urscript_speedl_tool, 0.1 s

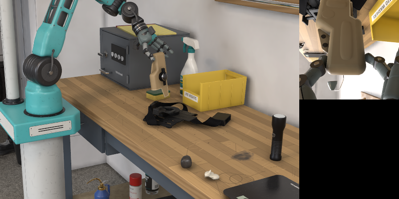R 39 442 1992, 53 73 -44, 65 -1 76, 51, tips 0 -37 122, 19 74 118, 0 28 123, -19 65 122. Camera 667, 0 30 95, 100 -1 0

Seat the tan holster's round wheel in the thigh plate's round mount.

speedl(in_tool([-0.081, -0.006, 0.074, -0.02, -0.67, 0.00]), a=5)
rq_move(169)
set_thumb([0.000, 0.000, 0.000])
set_index([0.000, 0.000, 0.000])
set_middle([0.000, 0.000, 0.000])
set_ring([0.000, 0.000, 0.000])
